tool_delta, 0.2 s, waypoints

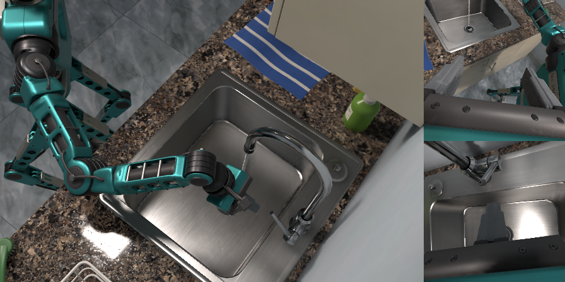R 151 1076 375, 61 79 -11, -50 27 -82, 0. L -134 867 1012, 12 57 -82, -97 -9 -21, 94. Camera 2107, 5 89 45, 100 -5 0

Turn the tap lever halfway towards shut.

R500500500500500501500 L500500500
